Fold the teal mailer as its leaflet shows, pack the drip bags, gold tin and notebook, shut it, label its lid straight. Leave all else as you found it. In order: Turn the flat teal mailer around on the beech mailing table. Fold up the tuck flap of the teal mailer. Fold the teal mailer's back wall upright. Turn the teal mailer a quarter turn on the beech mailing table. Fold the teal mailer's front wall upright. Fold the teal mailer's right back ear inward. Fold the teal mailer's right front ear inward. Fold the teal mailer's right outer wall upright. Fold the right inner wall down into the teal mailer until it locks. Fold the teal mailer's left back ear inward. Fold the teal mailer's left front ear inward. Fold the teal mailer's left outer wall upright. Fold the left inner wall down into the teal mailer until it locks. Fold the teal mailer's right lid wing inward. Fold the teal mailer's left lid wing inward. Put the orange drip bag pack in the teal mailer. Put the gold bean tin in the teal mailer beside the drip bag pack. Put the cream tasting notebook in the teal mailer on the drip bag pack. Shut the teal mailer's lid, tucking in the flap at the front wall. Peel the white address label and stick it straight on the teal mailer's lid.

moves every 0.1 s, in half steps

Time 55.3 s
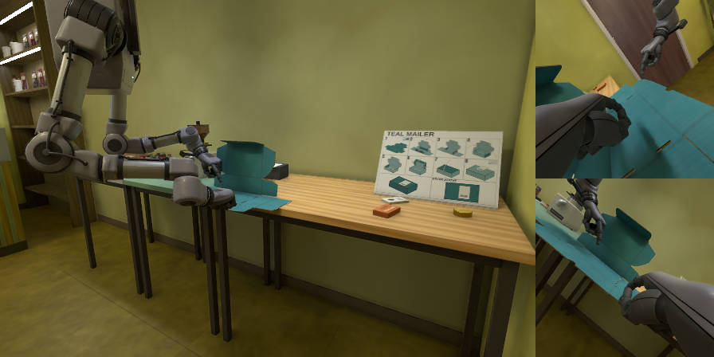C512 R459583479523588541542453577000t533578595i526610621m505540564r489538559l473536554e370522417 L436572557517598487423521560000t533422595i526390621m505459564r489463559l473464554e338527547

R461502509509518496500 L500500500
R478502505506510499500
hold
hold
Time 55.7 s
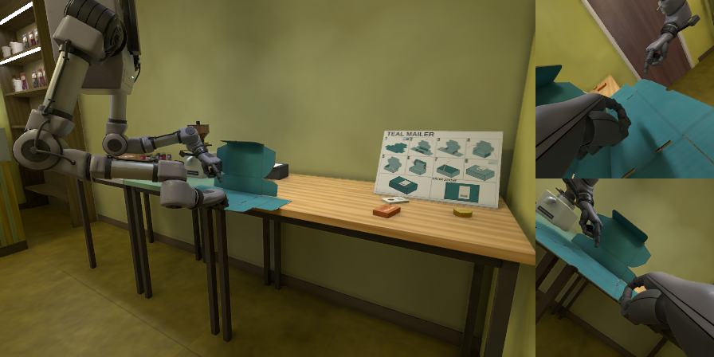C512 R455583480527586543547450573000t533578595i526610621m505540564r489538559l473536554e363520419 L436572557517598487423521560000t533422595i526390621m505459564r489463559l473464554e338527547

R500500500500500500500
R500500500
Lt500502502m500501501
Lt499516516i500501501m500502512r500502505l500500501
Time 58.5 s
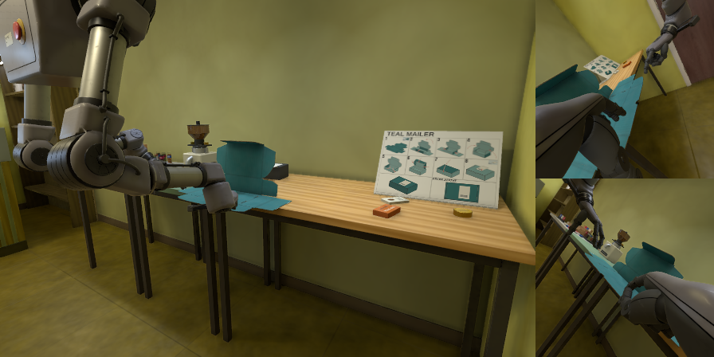C512 R459583474496587550493450586000t533578595i526610621m505540564r489538559l473536554e421520370 L397572524521598500402521501096t515513623i526394624m505394625r484394622l460398603e325527459

B492482528
B495490516
hold
hold
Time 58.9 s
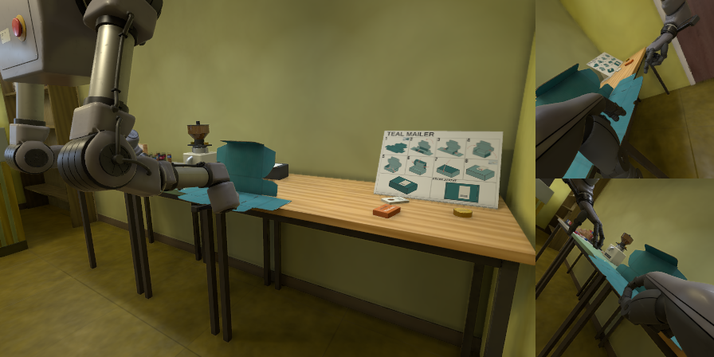C512 R459583474493586550490450586000t533578595i526610621m505540564r489538559l473536554e427520368 L395572521521598501402521497096t515513623i526394624m505394625r484394622l460398603e326527451

hold
hold
hold
R498502500 L514500511501504502500t500497501i500503501m500503500r500503500l500502501
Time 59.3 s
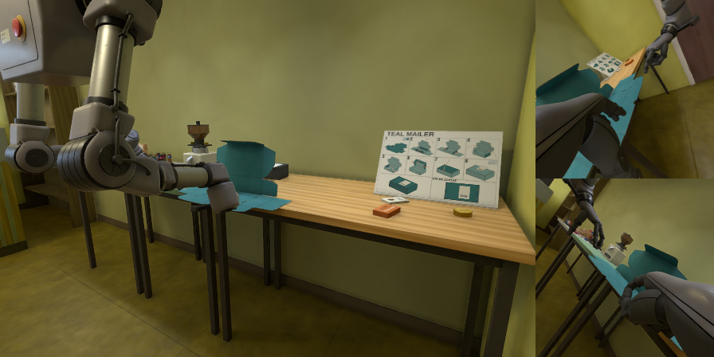C512 R459583474494586550490450586000t533578595i526610621m505540564r489538559l473536554e427520368 L395572522521598501402521497096t515513623i526394624m505394625r484394622l460398603e326527451

R498506500502502500500 L529502525501510502500t500494502m500502500
R500510502504502501500 L551502543503518505500t500499500i500501500r500501500l500501500
R497514503504502499500 L567504555504524507500
R495516505506502499500 L581502566504528509500i500499500r500499500l500499500
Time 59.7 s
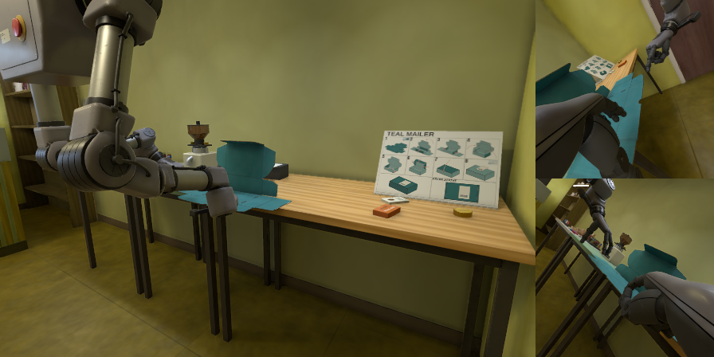C512 R458586474494585552491448585000t533578595i526610621m505540564r489538559l473536554e427520368 L407573531517599500402517512096t515510623i526396625m505396625r484396622l461400604e339529462

R493520504508504500500 L584502569506530510500t500501500l500502501
R493524504508504500500 L586504572506530510500t500501500m500499500r500499500l500501501
R493528504508504500500 L586504570506532510500t500499501m500501500r500501500
R490532508510504502500 L586504572506530510500t500501500i500499500m500499500r500499500l500498499
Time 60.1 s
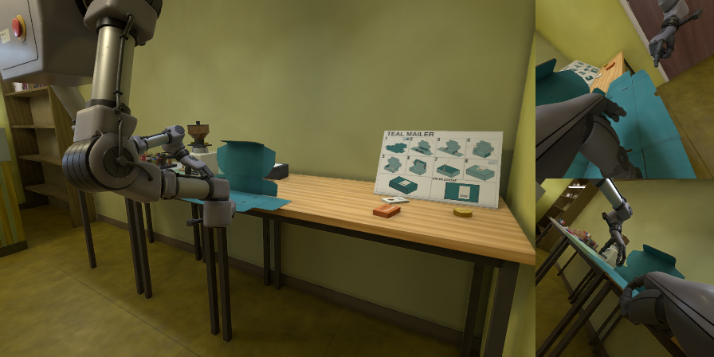C512 R457591476496582558494442581000t533578595i526610621m505540564r489538559l473536554e427521370 L424574546510599501407509535096t515511623i526396625m505396625r484396622l461400604e360523483

R487536509510504502500 L582506569506528508500m500498500r500499500l500498499
R489534510510504500500 L570512554504522507500m500498500r500498500
R490530508508504500500 L551518537504516507500
R490526506508504502500 L530526520503510505500
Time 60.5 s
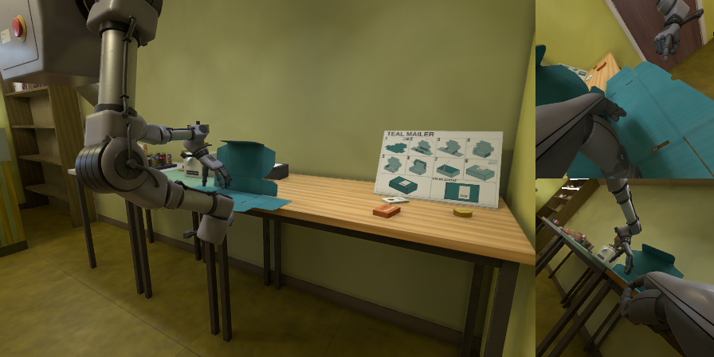C512 R454598478498578563497437578000t533578595i526610621m505540564r489538559l473536554e429523374 L438576557505600503413503548096t515512623i526396625m505394626r484394622l460398603e376509502

R492522506508504502500 L517530508503504503500
R494520507 L508528502501500502500
R495516505504502499500 L503524497501500502500
R495512505 L500516500
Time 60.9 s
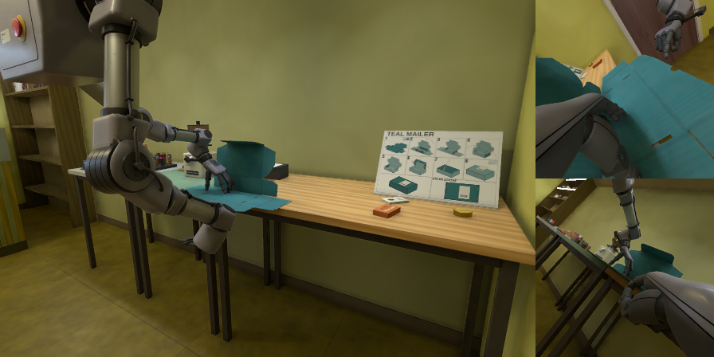C512 R453601479499575566499434575000t533578595i526610621m505540564r489538559l473536554e430524378 L439582558503600504413501549096t515512623i526396625m505393625r484394622l460398603e379504507

R498508501502500500500 L497512497
L495514497501500502500
R500502498 L493516496i500498499
R499502498500500500500 L491520496
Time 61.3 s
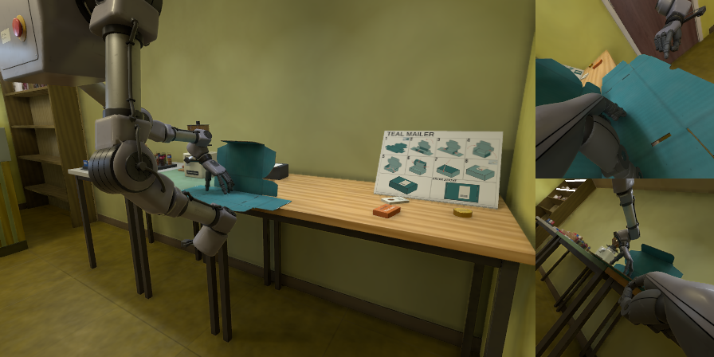C512 R453602480499574567499433574000t533578595i526610621m505540564r489538559l473536554e431525379 L439582558505600505413502550096t515512623i526396625m505392624r484394622l460398603e379504507

L489522493501498506500i500498499m500502501
L489522493i500497499
L489524493m500503502
Lt501500500
Li500498499m500504503
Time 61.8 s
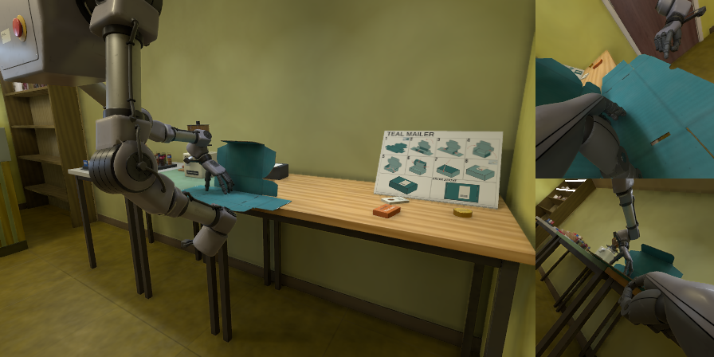C512 R453602480499574567499433574000t533578595i526610621m505540564r489538559l473536554e431525380 L439582558505600504413502550096t515512623i526394624m505391624r484394622l460398603e379504508

Lm500505503
hold
Lm500506503
hold
R497500495
Lm500506503
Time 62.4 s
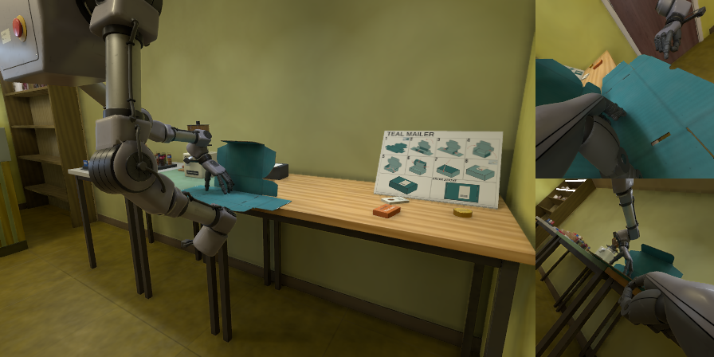C512 R453602480499574567499433574000t533578595i526610621m505540564r489538559l473536554e431525379 L439582558505600504413502550096t515513623i526396625m505392624r484394622l460398603e379504508

hold
R499500498 Lt501499500i500496498m500507503
hold
Lm500508503
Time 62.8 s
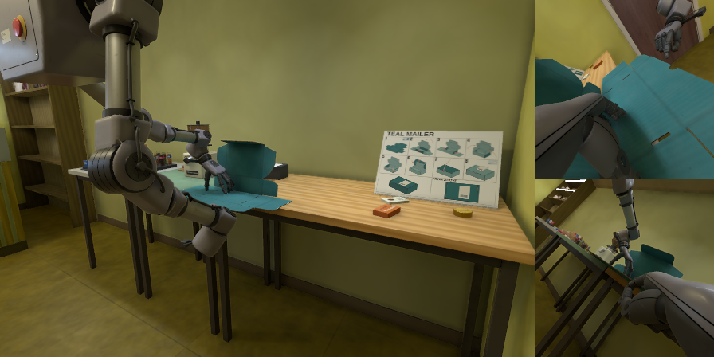C512 R453602480499574567499433574000t533578595i526610621m505540564r489538559l473536554e431525379 L439582558505600504413502550096t515513622i526396625m505392625r484394622l460398603e379504508

Lm500508504
hold
Lt501498501i500495498
Li500497499m500509503
R501502504 Lt501497501i500499500
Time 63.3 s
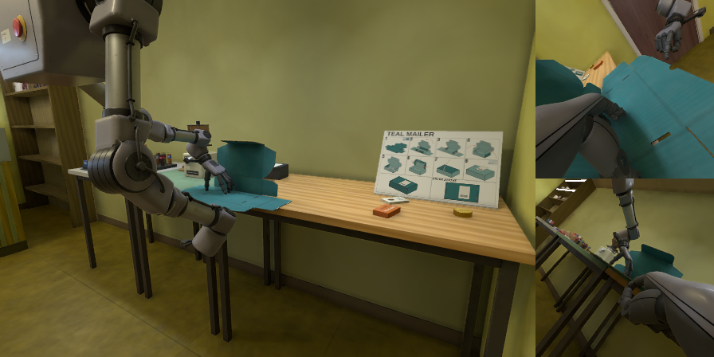C512 R453602480499574567499433574000t533578595i526610621m505540564r489538559l473536554e431525379 L439582558506600504413503550096t515513623i526394624m505392626r484394622l460398603e379504508

R503502515
R507502530 Lt501496500
R511502542500502500500 Lt501496501m500510503
R511498548 Lt501495501m500510502
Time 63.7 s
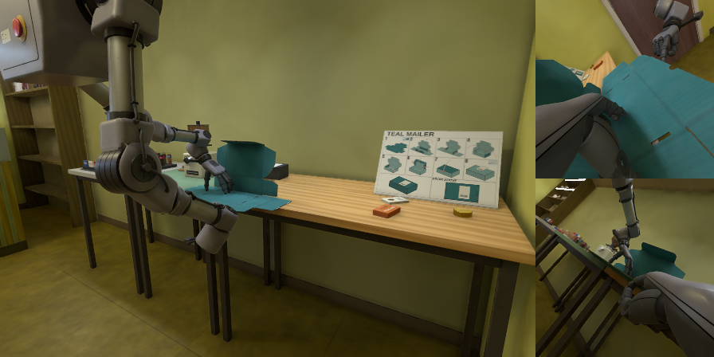C512 R454602486499574567499433574000t533578595i526610621m505540564r489538559l473536554e431526384 L439582558506600504414503550096t515513622i526395624m505392626r484394622l460398603e379504508

R506494545 Lt501494502
R501482531 Lm500511502
R497468520498500501500 Lt501495501
R495456511494496501500
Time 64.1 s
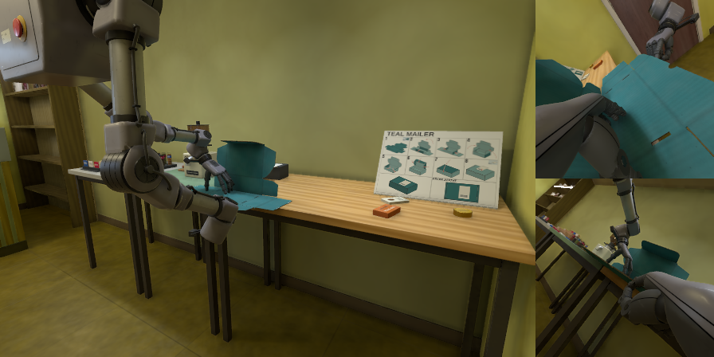C512 R455599493499575566499434575000t533578595i526609622m505540564r489538559l473536554e429527388 L439582558505600504413502550096t515513622i526395624m505392625r484394622l460398603e379504508

R499446512492490500500
R504442517488484499500 Lm500512503
R505446524484478498500i501505498 Lm500513503
R502450535482474496500i501506498
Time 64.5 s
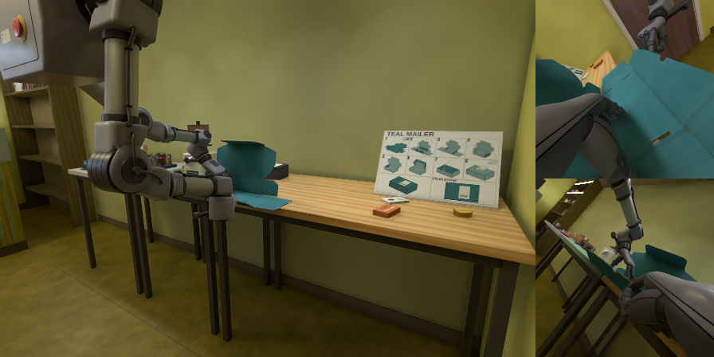C512 R455589496493580559490440579000t533578595i526606623m505540564r489538559l473536554e425527388 L439582558505600505413502549096t516512622i526394624m505392625r484394622l460398603e379504508

R500456545481470495500i501507498 Lm500514503
R498462551481468495500i501508497
R497466555482468496500 Lt500496501m500514503
R496470559483468494500i500499500 Lm500514503
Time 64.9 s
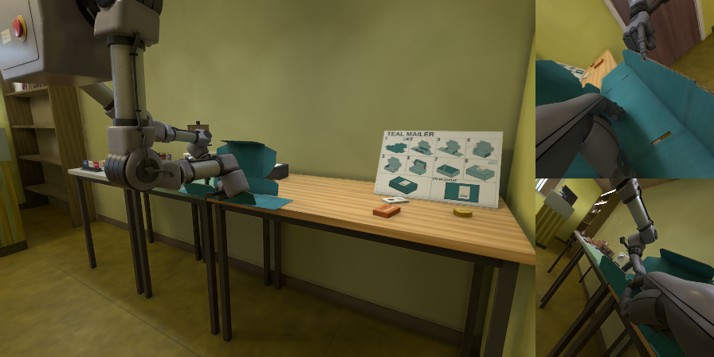C512 R455581506484587546470451582000t533578595i527613620m505540564r489538559l473536554e426528402 L440582559505600505413502549096t516512622i526394624m505393625r484394622l460398603e379504508

R497474563481468493500l500501501 Lt499496501
R506478563480470491500i500497501
R512484560480474491500 Lm500514503
R520496554480478489500 Lt499496501
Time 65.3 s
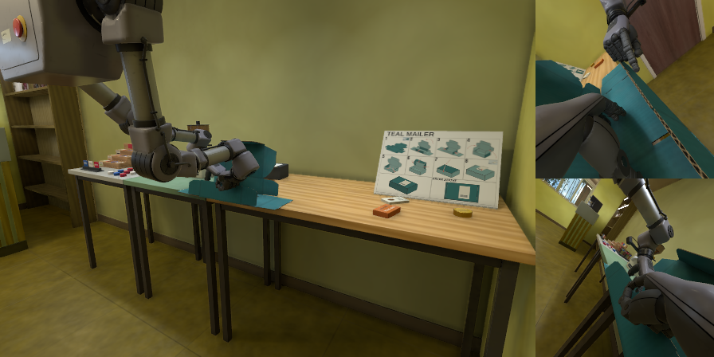C512 R456576518482593531452464580000t533578595i527611621m505540564r489538558l473536555e431527422 L440582558505600505413502549096t516512623i526394624m505393625r484394622l460398603e379504507

R526506554482484490500
R529520544485490492500 Lt498496501
R525528535491494496500 Lm500515503
R519530523495498497500
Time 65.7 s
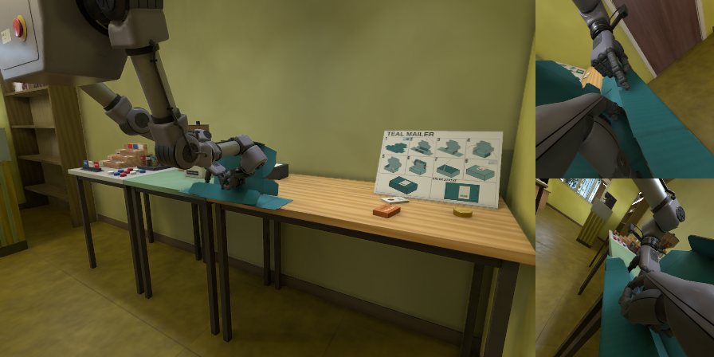C512 R461579527484597521443474578000t533578595i527611621m505540564r489538559l473537555e439522436 L440582559506600505412502548096t515511623i526394624m505394625r484394622l460398603e379504507

R514528518i500499501
R506522508
Ri500496502 Lt501498500m500508502
R498514500495504497500i499493503 Lt502498500m500505502
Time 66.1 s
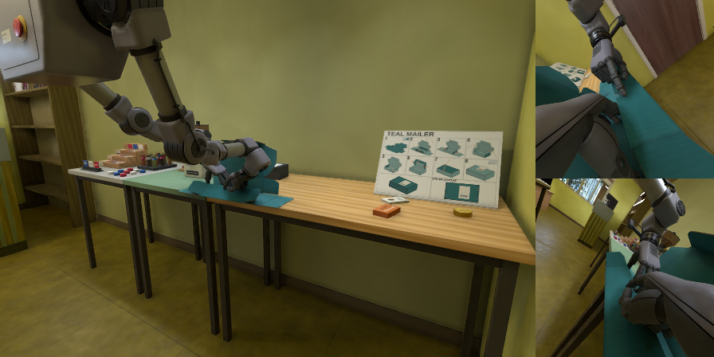C512 R464581530484596521442473577000t533578595i527618618m505540564r489538559l473537555e443520439 L440582559506600505412503548096t513510623i526395624m505401626r484394622l460398603e379504508

Ri499492504 Lm500503502
Ri499491504 Lm500502502
R497514497i499490504 Lt502498501m500500502
R497516497i499487505 Lm500499502
R497518497 Lt503498501m500498502
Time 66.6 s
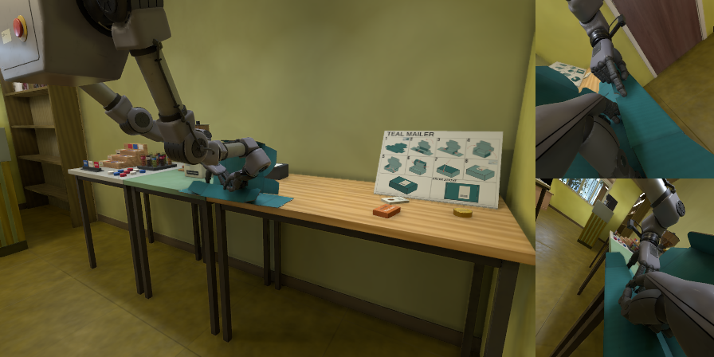C512 R464581530483596522442472576000t533578595i527617618m505540564r489538559l473537555e443520439 L440582559506600505412502548096t514508623i526394624m505400626r484394622l460398603e379504508

R497522497 Lm500497502
R497524495i499487505 Lt503499500m500496502
R497528495 Lt503500500m500495501
R497528495i498486505 Lm500493501
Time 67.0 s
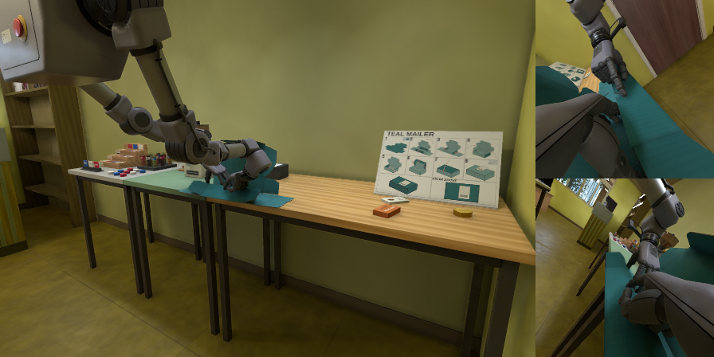C512 R464582530482596523442471576000t533578595i527618618m505540564r489538559l473537555e444520439 L440582559505600505413502548096t516508623i526394624m505399626r484394622l460398603e379504508

R495528497i498485506 Lm500492501
R495528497i498484506 Lt502499500m500491501
Ri498482507 Lm500490500
Ri498481507 Lm500489500
Ri498480507 Lt501499501m500488500
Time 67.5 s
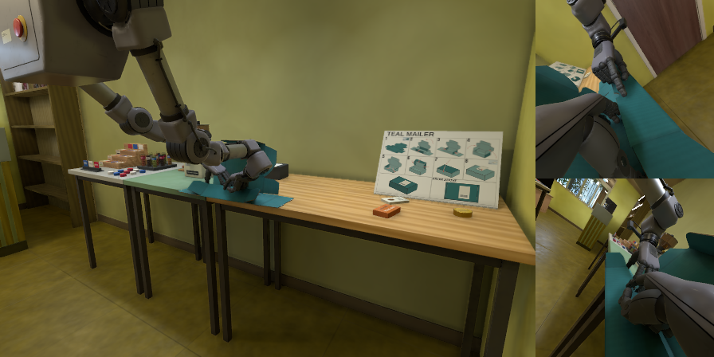C512 R464582530482595524442470575000t533578595i527618618m505540564r489538559l473537555e445520439 L439582559505600505412502548096t516508623i526394624m505398626r484394622l460398603e379504508

Ri498479507 Lm500488500
Ri498478507 Lm500487499
Ri498476507 Lt501500500i500501500m500486499
Ri497475507 Lt501501499m500485498
